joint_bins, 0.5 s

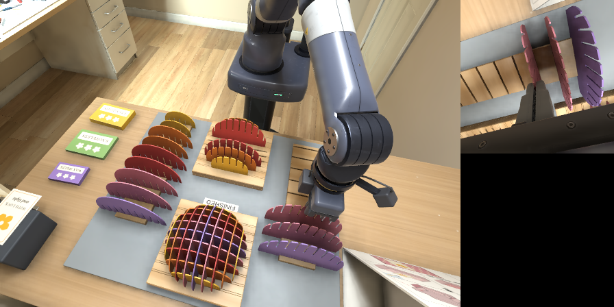R joints -20 56 53 0 71 -71, 620 203 962, 0 0 -100, 100 1 0, 1. Torso joints 542. Base. Camera 879 85 1441, -59 -14 -80, -25 97 2

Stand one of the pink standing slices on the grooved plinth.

129 117 127 128 140 127 0 128 128 128 128
